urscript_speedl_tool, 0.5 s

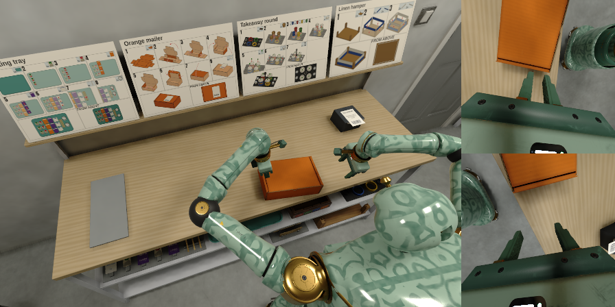R 465 851 582, -3 98 21, -14 -21 97, 65. L 137 838 553, 24 97 3, 14 0 -99, 20. Base. Camera 1007, 0 79 61, 100 1 0

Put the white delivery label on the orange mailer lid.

speedl(in_tool([-0.119, 0.122, 0.011, -0.33, 0.04, -0.08]), a=5) # right
rq_move(105) # right
speedl(in_tool([0.035, -0.124, 0.002, 0.32, 0.16, 0.08]), a=5) # left
rq_move(255) # left
set_base([0.000, 0.000, 0.000])
